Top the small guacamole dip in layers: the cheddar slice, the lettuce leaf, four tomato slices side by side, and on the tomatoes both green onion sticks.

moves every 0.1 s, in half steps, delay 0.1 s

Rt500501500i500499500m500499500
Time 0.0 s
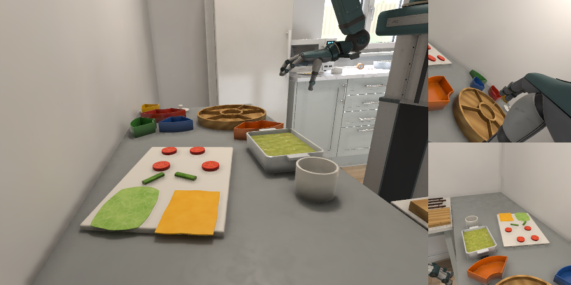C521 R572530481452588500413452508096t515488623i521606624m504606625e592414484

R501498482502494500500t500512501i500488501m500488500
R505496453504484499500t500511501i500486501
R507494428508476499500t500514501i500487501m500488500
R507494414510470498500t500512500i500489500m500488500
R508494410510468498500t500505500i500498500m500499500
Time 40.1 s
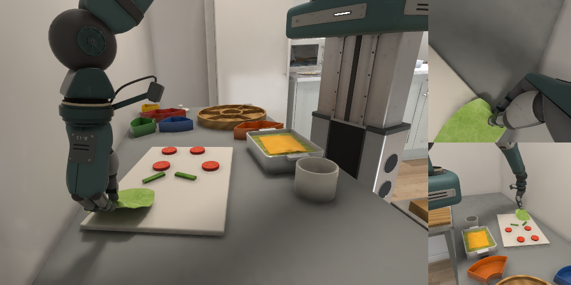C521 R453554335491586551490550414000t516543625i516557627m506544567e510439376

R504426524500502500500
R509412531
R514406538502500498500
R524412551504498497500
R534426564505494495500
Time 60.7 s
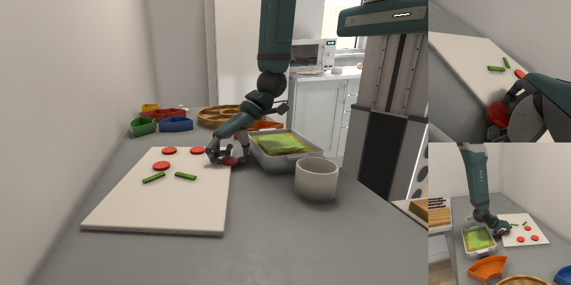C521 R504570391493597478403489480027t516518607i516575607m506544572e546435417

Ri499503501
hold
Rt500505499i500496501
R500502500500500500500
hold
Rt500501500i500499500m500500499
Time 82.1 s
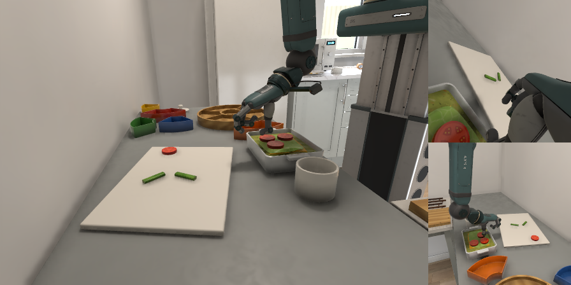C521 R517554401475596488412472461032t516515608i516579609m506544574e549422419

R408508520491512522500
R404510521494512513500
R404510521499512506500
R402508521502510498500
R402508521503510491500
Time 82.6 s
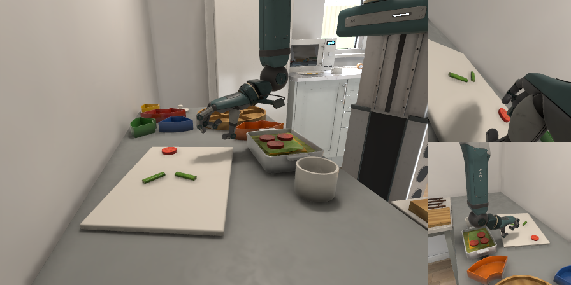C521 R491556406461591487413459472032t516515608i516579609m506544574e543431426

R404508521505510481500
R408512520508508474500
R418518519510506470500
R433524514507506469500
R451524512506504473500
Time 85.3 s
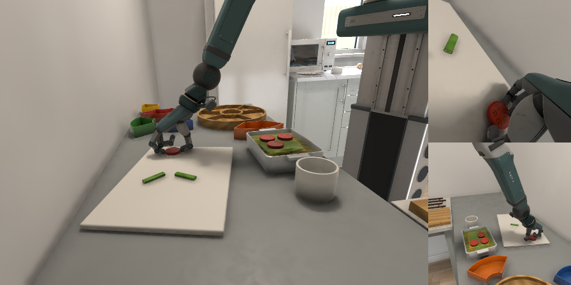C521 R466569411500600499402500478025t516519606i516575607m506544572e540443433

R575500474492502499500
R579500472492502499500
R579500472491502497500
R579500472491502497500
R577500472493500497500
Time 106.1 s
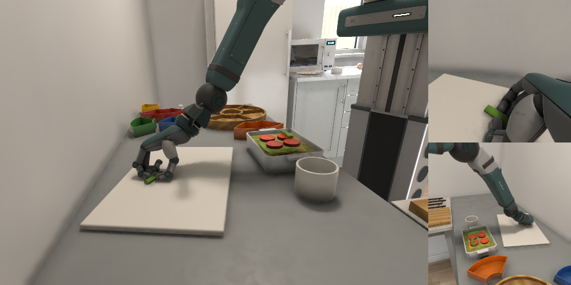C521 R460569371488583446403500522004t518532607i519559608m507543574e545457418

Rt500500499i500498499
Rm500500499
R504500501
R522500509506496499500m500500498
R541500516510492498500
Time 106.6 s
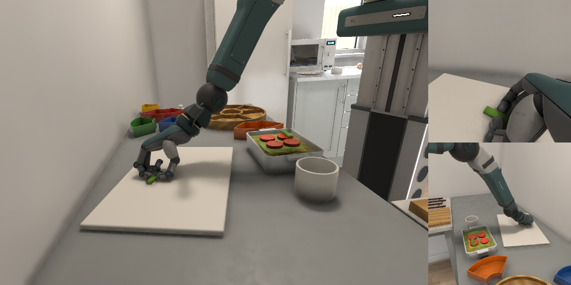C521 R461569372488583446402500522003t517532606i518558608m507543573e545457418

R558498523514488500500
R571498530518484499500i500499500
R580500530520482499500
R580500530520482499500
R580500530518482497500t500501500
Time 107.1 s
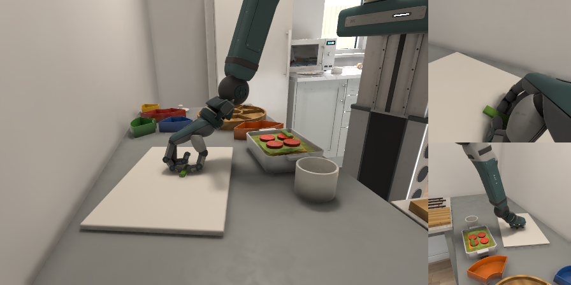C521 R479569380495591458400498508003t517532606i518557608m507543572e545445418

R579500528518482497500
R577500529518482497500
R573500527516482498500i500499500
R560500521514484498500
R545500515510488498500
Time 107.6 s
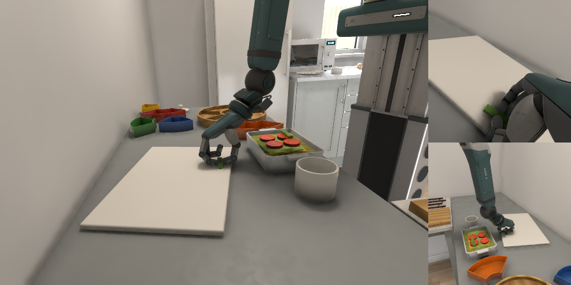C521 R500569389501596473400499492002t517533606i518557608m507543572e546434418

R526502508
hold
hold
hold
hold
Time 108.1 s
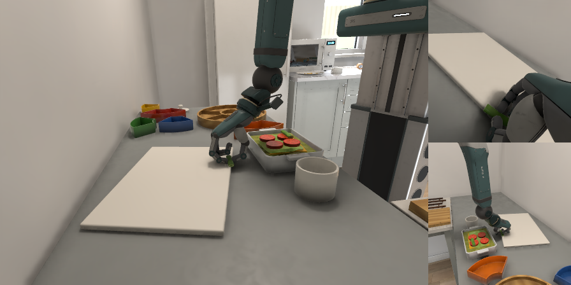C521 R504569390503597476401500488002t517533606i518557608m507543572e547432417

hold
Rt500499500i500501499
Rt500497501i499505500m499500502
Rt500496501i499508500
Rm500500502
Rt500498500
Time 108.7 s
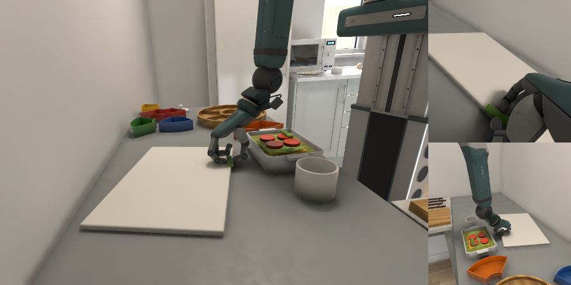C521 R504569390503597476401500488008t517530607i518563608m506543573e547432417

R500500500500500502500
R500502500494500513500
R502504500488500526500
R504506499485500533500
R504506499487500532500
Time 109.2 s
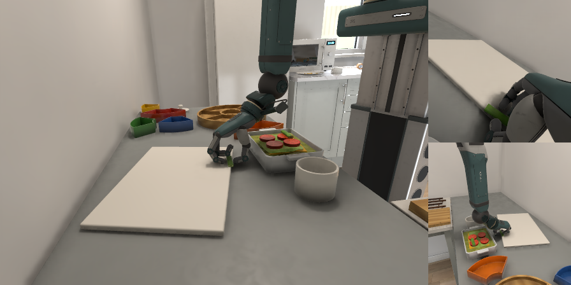C521 R504569390491595470402486488011t517529607i518565608m507543574e546436417

R502504500491500520500
hold
hold
hold
Rt500505500i500495500
hold
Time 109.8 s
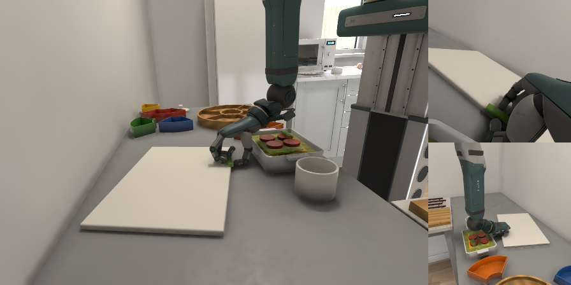C521 R504570390480591465404474489011t517529607i518565608m507543574e545442416

hold
Rt500502500i500495500
hold
Rt500498500i500499500
Rt500499499i500499499m500500499
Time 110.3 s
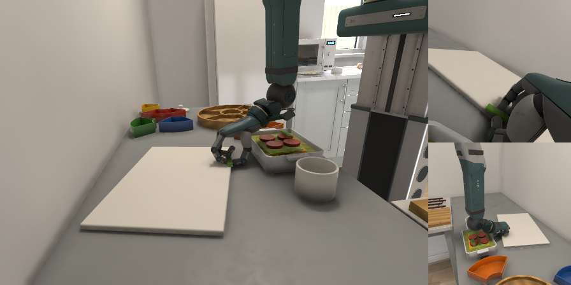C521 R504570390479591465404474489003t517533607i518559608m507543574e545442416

Rt500500499
R500500500m500500498
R500494500
R500490500
R500484500i500499500m500500499
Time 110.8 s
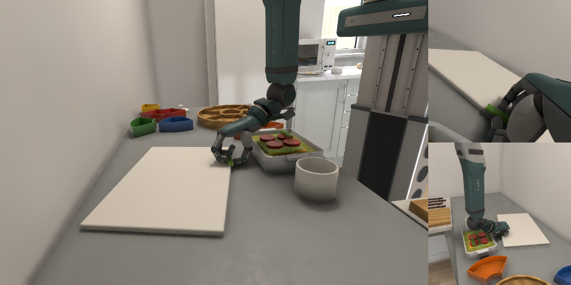C521 R504569390480591465404474489004t517532606i518559607m507543572e546441417

R506474501
R515458504502500498500
R534450511502498498500
R560450519502498498500
R579462526503498495500
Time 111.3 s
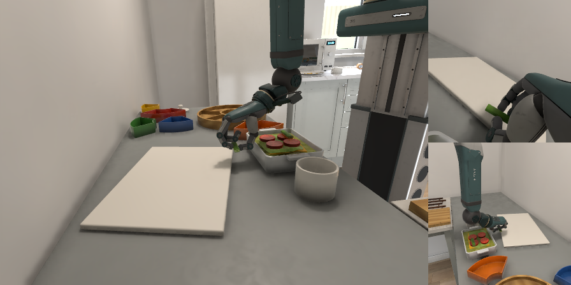C521 R509559392481592466404476488004t517532606i518559607m507543571e547432417

R592476530504498489500
R587494527507498483500
R572510521512496476500
R551520514514498474500
R530526510511498478500
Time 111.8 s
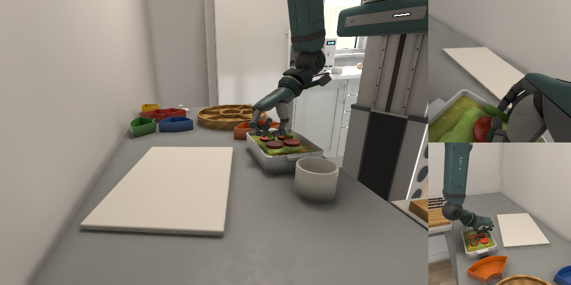C521 R530556398493595471402488485004t517532606i518559607m507543571e550423416

R515522504506500487500
R506512501503500493500
hold
hold
hold
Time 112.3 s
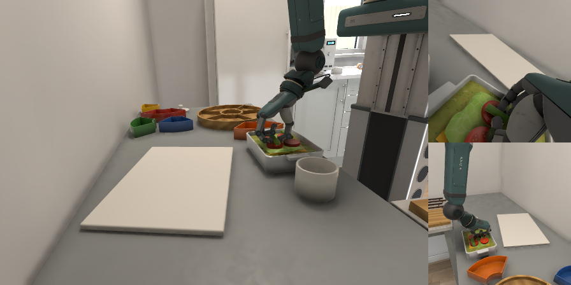C521 R535560400504597476401500484004t517532606i518559607m507543571e550423416

Rt500499500i500501500
Rt500494502i499506501m500500501
Rt499489501i498513500m500500502
Rt499489500i498514500
Ri498512499m500500502
Ri500505500
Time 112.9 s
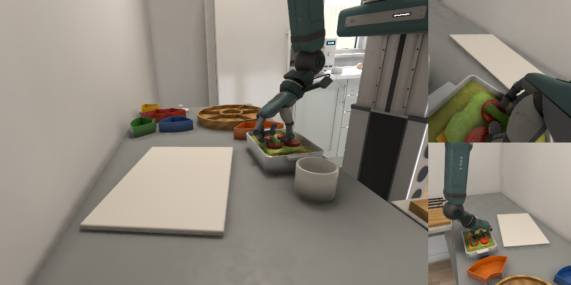C521 R534560400504597476401500484019t517523607i517570608m507543573e550422416

Ri500501500
Rt500499500
R500498500
hold
R500488500
R498470500
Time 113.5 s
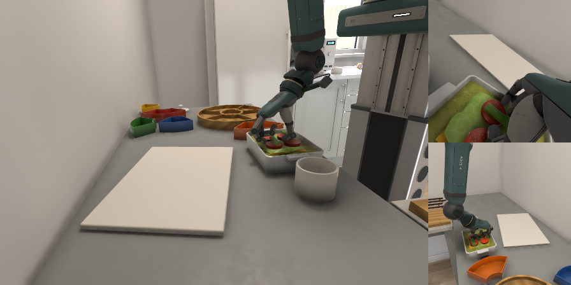C521 R534560400504597476401500484025t516519606i516575607m507543574e550422416

R495450507499500506500
R491432518498500512500
R486426528497502521500
R481432535496502527500
R479442538498502529500
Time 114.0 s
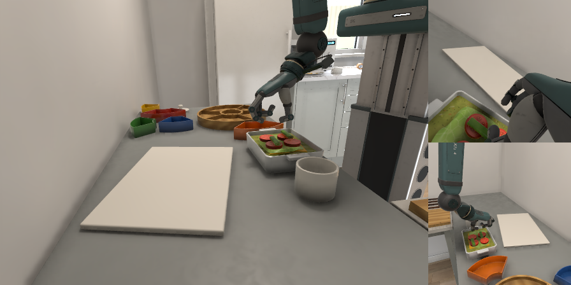C521 R532546403495597475402491485025t516519606i516575607m507543574e554410421

R481450533498502529500
R484458529500502524500
R487468522501502518500
R490480516500502512500
hold
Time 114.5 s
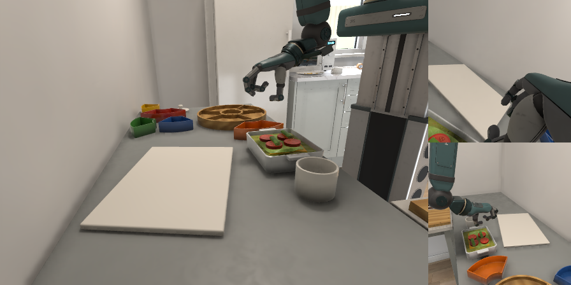C521 R527532412473593475406469487025t516519606i516575607m507543574e553406427

hold
R500500502
hold
hold
hold
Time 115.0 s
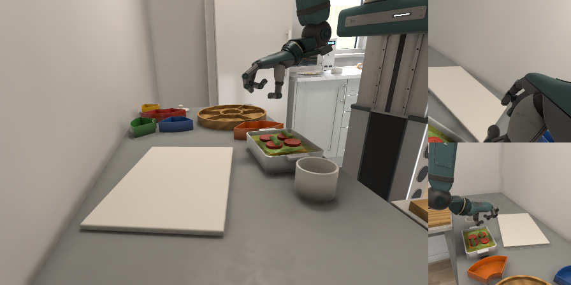C521 R526531413470592475407466487025t516519606i516575607m507543574e553406428

hold
hold
R500500500
hold
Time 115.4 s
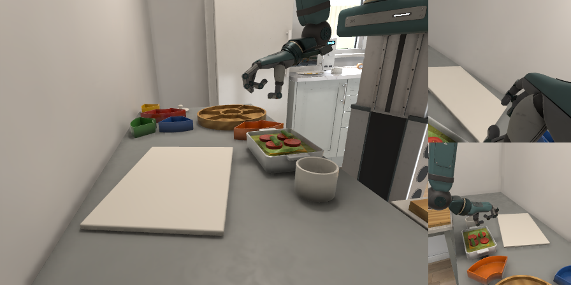C521 R526531413470592475407466487025t516519606i516575607m507543574e553406428

hold
hold
hold
hold
hold
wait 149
done
